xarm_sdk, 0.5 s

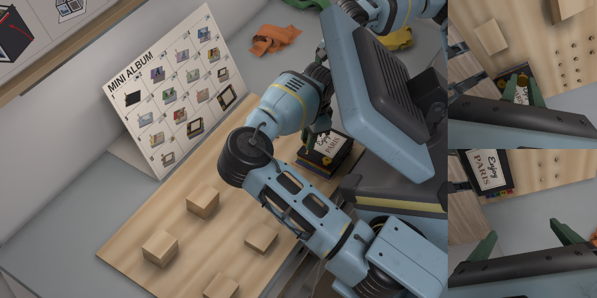R 431 -280 155, 0 -1 -100, 100 0 0, 110. L 402 -78 105, 2 1 -100, 80 -60 1, 23. Base. Camera 15 846 1224, 37 -53 -76, -82 -58 0
right.set_servo_cartesian([431.2, -279.9, 154.6, -179.8, 0.8, 90.3])
right.set_gripper_position(850)
left.set_servo_cartesian([402.2, -78.0, 105.0, 179.6, -1.3, 53.1])
left.set_gripper_position(175)
base.move(0.0, 0.0, 0.0)

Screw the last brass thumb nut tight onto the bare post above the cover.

right.set_servo_cartesian([431.2, -279.9, 154.8, -179.8, 0.8, 90.3])
left.set_servo_cartesian([401.9, -78.0, 102.7, 179.6, -1.2, 53.0])
left.set_gripper_position(131)
base.move(-0.2, 0.0, 0.0)
